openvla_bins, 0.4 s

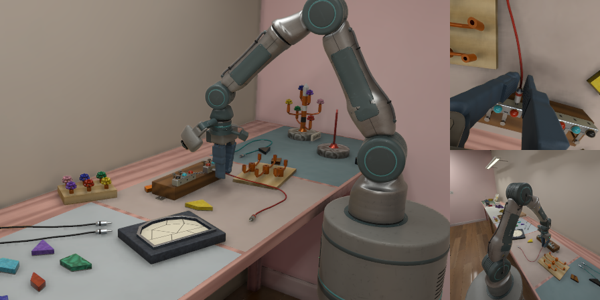R -11 73 1671, 1 94 33, -57 27 -77, 12. Base. Camera 604, 3 -96 -29

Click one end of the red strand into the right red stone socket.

128 129 127 128 128 128 0 128 128 128
